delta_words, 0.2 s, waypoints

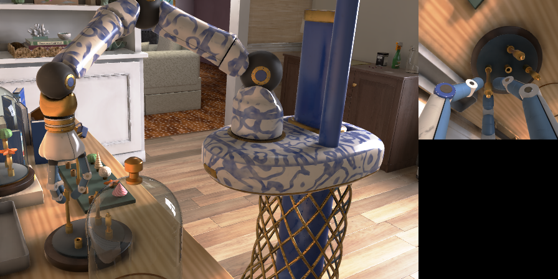R -300 421 819, 0 100 0, 75 0 -66, 19, tips 0 -17 147, 15 9 147, -16 9 146. Base. Camera 547, 1 33 94, 100 -4 0

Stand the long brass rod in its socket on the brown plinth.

R right 0 open 3t500499500i502501500m499500500 B500500500
